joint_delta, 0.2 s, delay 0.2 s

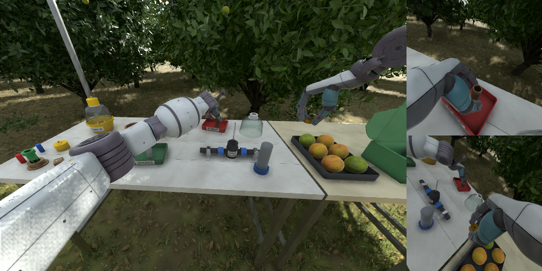R joints 149 74 -94 105 93 -69 12, 737 -406 216, 1 0 -100, 94 35 1, 18, tips 21 39 153, 34 77 155, 9 78 154. L joints 117 9 -74 57 37 -56 103, 1094 -107 69, 37 -55 -75, -83 -56 0, 46, tips 21 -25 153, 34 -91 155, 9 -91 155. Torso joints 268. Base. Head -1 30. Camera 271 -2 421, 86 -2 -51, -3 -100 0

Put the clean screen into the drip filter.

R501500500501500499501485t502517495i499492498m500493497 L520539514567515451503506t500504500i500496500m500495500 B500500500 E501500
